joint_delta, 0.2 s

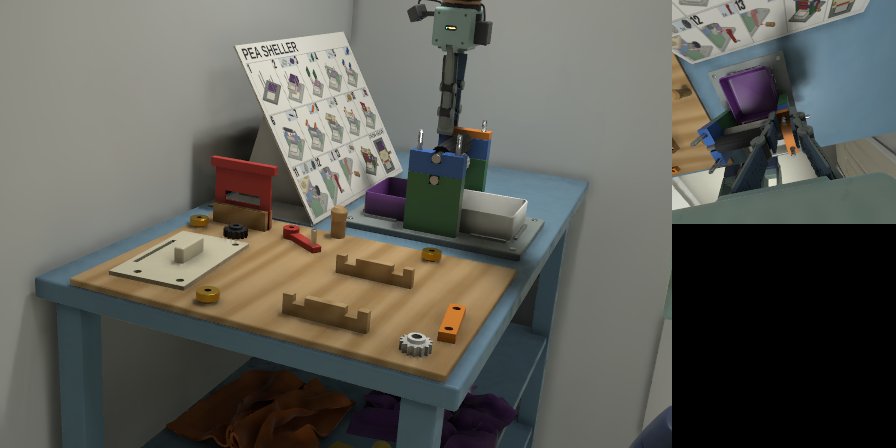R joints 32 33 -6 87 4 60 -39, 471 -320 1019, 0 0 -100, 1 -100 0, 19. Torso joints 389. Base. Camera 116 995 1262, 36 -88 -31, -91 -40 6

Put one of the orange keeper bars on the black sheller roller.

R502501501500502500498481 B500500500
